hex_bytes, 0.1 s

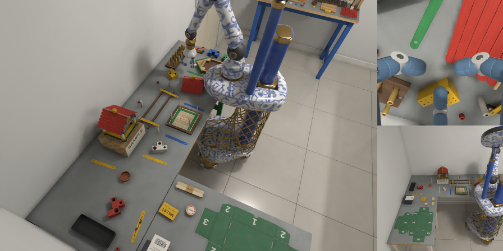R 37 1088 1351, -1 100 -1, -42 -2 -91, 35, tips 0 -26 133, 22 13 133, -22 13 133. Base. Camera 1183, 2 80 60, 100 -3 0

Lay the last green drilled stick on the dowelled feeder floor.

85A7338718067F381AC02800800800800800800800800800800800800
